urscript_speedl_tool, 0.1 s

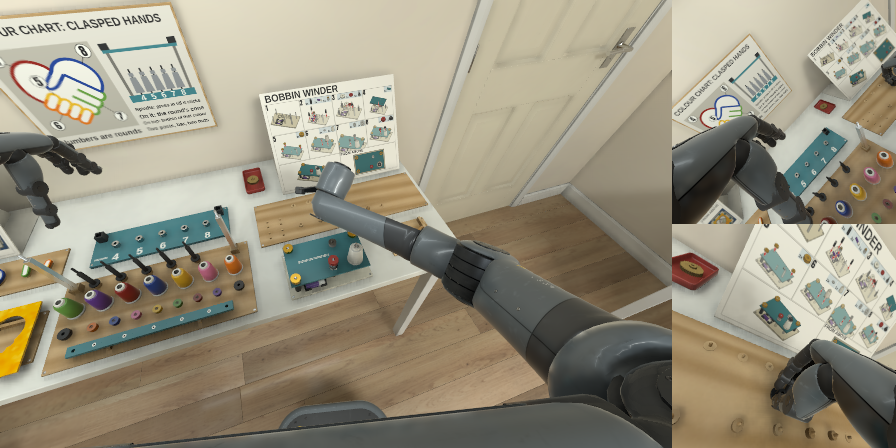R -13 625 571, 0 100 0, 4 0 100, 5, tips 17 34 124, 24 55 125, 6 55 125, -13 42 59. L -436 321 318, -1 100 0, 9 0 -100, 96, tips 17 13 122, 29 -106 123, 6 -107 125, -18 -107 121. Base. Head -5 52. Camera 645, 0 79 62, 100 0 0

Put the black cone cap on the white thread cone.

speedl(in_tool([-0.001, -0.011, -0.104, 0.00, 0.00, 0.00]), a=5) # right
rq_move(255) # right
set_thumb([-0.010, -0.005, -0.002]) # right
set_index([0.000, 0.000, 0.000]) # right
set_middle([0.000, 0.000, 0.000]) # right
set_ring([0.000, 0.000, 0.000]) # right
speedl(in_tool([0.000, 0.000, 0.000, 0.00, 0.00, 0.00]), a=5) # left
rq_move(0) # left
set_thumb([0.000, 0.000, 0.000]) # left
set_index([0.000, 0.000, 0.000]) # left
set_middle([0.000, 0.000, 0.000]) # left
set_ring([0.000, 0.000, 0.000]) # left
set_base([0.000, 0.000, 0.00])
set_head([0.00, 0.00])
